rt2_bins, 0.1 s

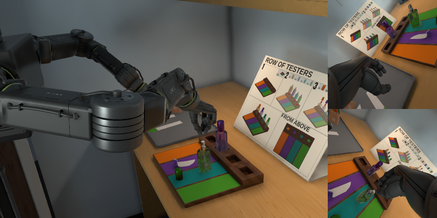R 571 -63 159, 0 0 -100, 89 46 0, 4, tips 13 31 105, 20 48 105, 6 48 105, -9 34 56, -18 32 50. L 483 210 92, 1 1 -100, -96 28 -1, 29, tips 13 -19 104, 20 -60 105, 5 -60 105, -9 -34 56, -18 -33 50. Base. Camera 344 -901 604, 13 91 -39, 97 -19 -12

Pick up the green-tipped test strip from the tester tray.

0 128 128 128 128 128 128 243 128 128 128 128 128 128 128 128 128 128 128 128 128 128 128 128 140 128 128 128 142 162 128 128 128 128 128 128 128 128 128 128 128 128 128 128 128 128 128 128
